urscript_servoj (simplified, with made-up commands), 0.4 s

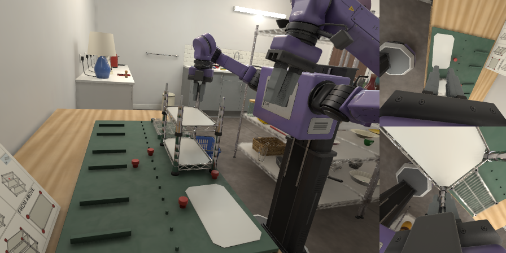R joints 116 33 83 102 -31 -114 45, 454 -81 220, 1 0 -100, 87 -50 1, 16. L joints 121 76 95 105 -21 -146 -1, 441 388 324, 21 0 -98, 98 -1 21, 20. Torso joints 675. Base. Camera 771 807 407, -30 -90 -32, -95 28 10
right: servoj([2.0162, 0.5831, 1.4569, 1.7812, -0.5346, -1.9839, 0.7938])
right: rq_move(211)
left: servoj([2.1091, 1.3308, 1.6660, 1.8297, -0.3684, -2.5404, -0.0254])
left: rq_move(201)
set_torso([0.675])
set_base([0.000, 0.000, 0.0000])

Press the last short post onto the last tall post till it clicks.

right: servoj([2.0064, 0.5833, 1.4478, 1.7829, -0.5431, -1.9759, 0.7863])
right: rq_move(255)
left: servoj([2.1095, 1.3218, 1.6645, 1.8193, -0.3669, -2.5434, -0.0246])
set_torso([0.673])
set_base([0.000, 0.000, 0.0002])
